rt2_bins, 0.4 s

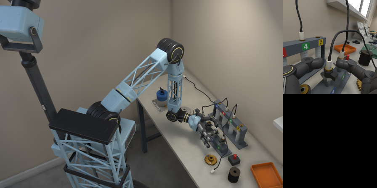R 416 -538 125, -9 -99 -7, -100 9 2, 28, tips 0 -27 158, 30 123 158, 0 24 160, -30 124 157. Base. Camera -743 -604 1523, 65 31 -70, 36 -93 -7

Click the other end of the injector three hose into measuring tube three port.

0 126 174 143 128 128 128 210 128 128 128 128 128 128 128 128 128 128 129 127 128 128 128
